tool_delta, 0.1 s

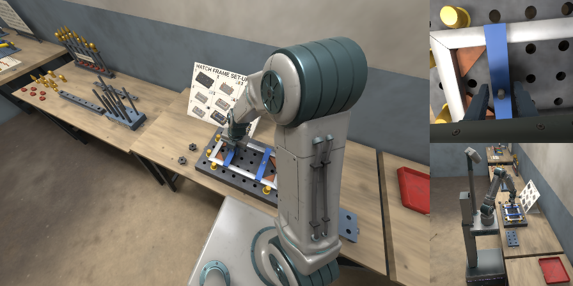R 85 638 389, 0 100 0, 89 0 -45, 36. Base. Head 26 56. Camera 725, 0 83 56, 100 0 0

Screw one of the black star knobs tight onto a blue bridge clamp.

R500500497500500500500 B500500500
